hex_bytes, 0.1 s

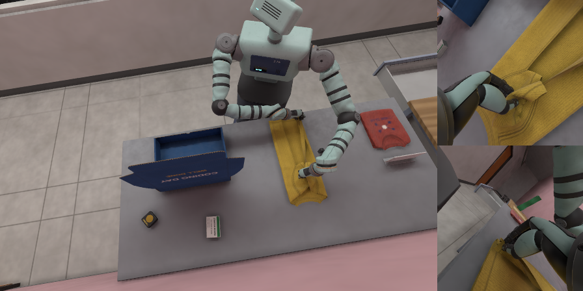R 396 1061 620, 40 92 4, 91 -40 10, 0, tips 13 35 103, 16 48 105, 4 48 105. L 387 1050 286, 43 90 5, 89 -44 11, 3, tips 13 -34 103, 18 -48 104, 4 -50 104. Base. Camera 1889, -5 92 40, 100 6 0

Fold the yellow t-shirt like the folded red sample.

8027F87F386080C8029868017A87FE8018497FE7FF8158018018007F486180F80581A8008368008027CE7FD8007DB7F7800800800
